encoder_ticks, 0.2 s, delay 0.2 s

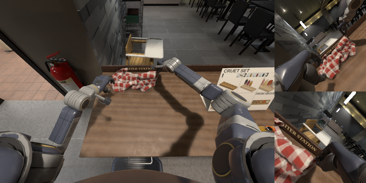R joints 33 65 -82 66 35 -44 39, 699 -169 911, 22 2 -97, 97 10 22, 0, tips 14 38 124, 24 47 125, 6 48 124, -10 43 56, -22 42 51. L joints -97 -29 88 125 23 -57 10, 480 161 982, 41 -13 -90, -86 27 -43, 35, tips 15 -22 124, 24 -71 125, 6 -72 125, -10 -40 66, -21 -39 60. Torso joints 601. Base. Head 0 54. Camera 106 0 1452, 58 0 -81, 0 -100 0
2424,2793,1117,2801,2450,1548,2495,0,14,38,124,24,47,125,6,48,124,-10,43,56,-22,42,51,948,1723,3050,3470,2310,1395,2160,35,15,-22,124,24,-71,125,6,-72,125,-10,-40,66,-21,-39,60,601,0,0,2048,2048,2667

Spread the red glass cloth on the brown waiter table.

2443,2786,1117,2808,2436,1566,2489,0,19,69,109,18,33,118,5,35,116,-10,43,56,-21,42,51,948,1723,3049,3470,2310,1395,2160,35,15,-21,125,24,-71,125,6,-73,125,-10,-41,65,-21,-39,60,601,0,0,2048,2048,2667
